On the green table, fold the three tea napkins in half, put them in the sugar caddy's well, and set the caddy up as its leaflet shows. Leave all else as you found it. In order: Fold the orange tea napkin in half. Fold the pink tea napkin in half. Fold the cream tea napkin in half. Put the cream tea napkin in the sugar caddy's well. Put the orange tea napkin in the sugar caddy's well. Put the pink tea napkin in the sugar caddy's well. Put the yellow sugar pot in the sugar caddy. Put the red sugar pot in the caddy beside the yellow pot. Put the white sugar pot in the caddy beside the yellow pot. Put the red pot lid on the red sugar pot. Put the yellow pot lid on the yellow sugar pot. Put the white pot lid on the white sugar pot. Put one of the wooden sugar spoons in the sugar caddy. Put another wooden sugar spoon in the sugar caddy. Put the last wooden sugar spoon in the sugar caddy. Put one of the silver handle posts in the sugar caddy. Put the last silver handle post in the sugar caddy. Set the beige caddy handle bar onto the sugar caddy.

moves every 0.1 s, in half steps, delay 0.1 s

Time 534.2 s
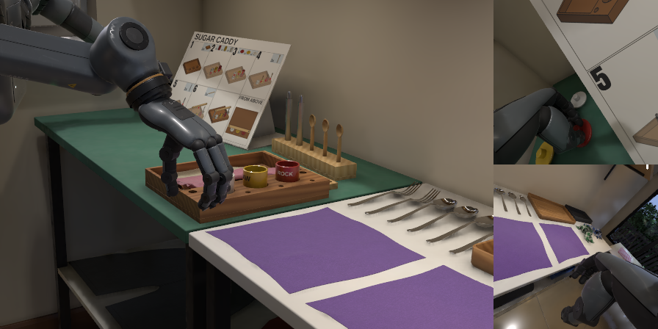C516 R484572473502600499588498452055t516511624i527582625m506583625r484583621e376511454 L436606773500600500440499420007t517469623i524447624m506445624r487459558e359516703

L486438485498498502500i500506498
L474428475495498503500r500499499
L466426465493496505500t501487496m500508496r500499499
L466436453493496505500t501486495i499507497
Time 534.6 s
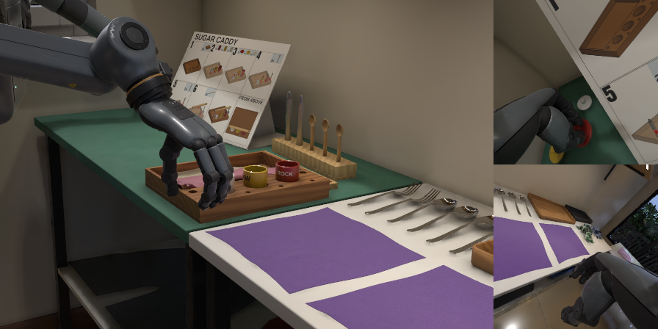C516 R484572473502600499588498452055t516511624i527582625m506583625r484583621e376511454 L433595770499600498441498419007t517469623i524447624m506445624r487458557e355507701

L476446441493498505500
L493460430493502505500t501486496
L509470420493506505500
L520478414493508507500
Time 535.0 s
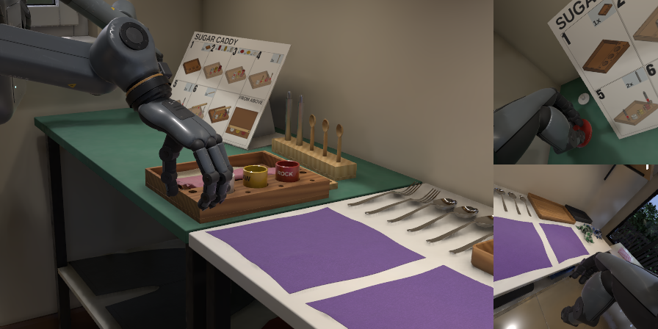C516 R484572473502600499588498452055t516511624i527582625m506583625r484583621e376511454 L428583758496600494442492419007t517469623i524447624m506445624r486457556e349493694

L526482411493508507500
L527484409493508505500
L527484409493508503500
L532486412493510503500
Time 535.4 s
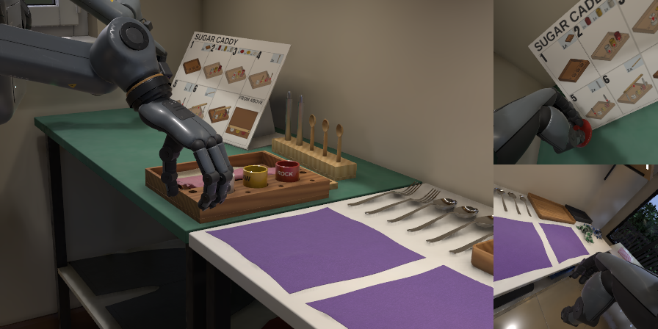C516 R484572473502600499588498452055t516511624i527582625m506583625r484583621e376511454 L433579739491599489438486423007t517469623i524447624m506445624r486457556e347488690

L536490415495512503500
L542494416497514504500
L549496420498516502500
L553498420498518500500
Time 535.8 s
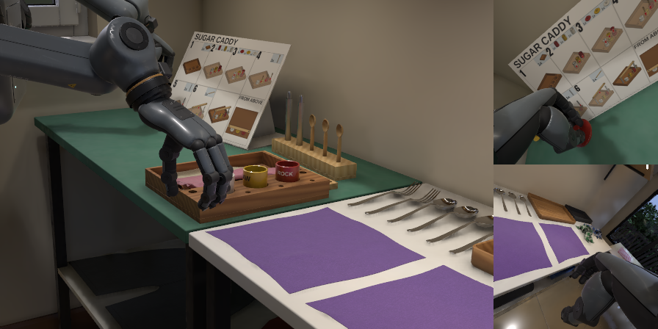C516 R484572473502600499588498452055t516511624i527582625m506583625r484583621e376511454 L440576720488598488432483429007t517469623i524447624m506445624r486457556e347488690

L553500420498518500500
L553500420500518500500
L555500421500518500500
L555500423498518500500
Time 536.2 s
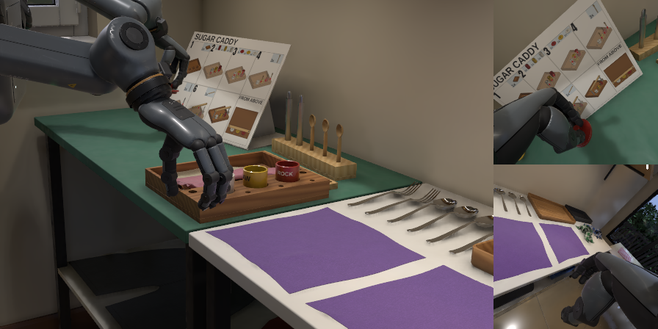C516 R484572473502600499588498452055t516511624i527582625m506583625r484583621e376511454 L452576703486598489423482438007t517469623i524447624m506445624r486457556e352496696

L553500422498518500500
L553498420500518500500
L553498420500518500500e562570517
L555498423500518498500e568562508
